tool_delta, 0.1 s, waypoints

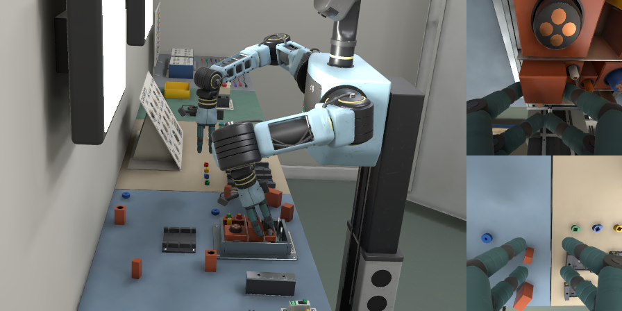R -49 671 1812, 0 100 0, -5 0 100, 37, tips 19 -27 131, 19 27 131, -19 27 131, -19 -27 131. L 133 763 1462, 42 91 0, -5 2 100, 33, tips 18 23 131, 19 -26 131, -19 -6 126, -19 6 126. Base. Camera 1722, 2 36 93, 100 -6 0

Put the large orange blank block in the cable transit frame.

R500500500500500500501t500500500i500500500m500499499r500499499 L505500512500500500486t500483495i500528490m500506497r500494497 B499500500
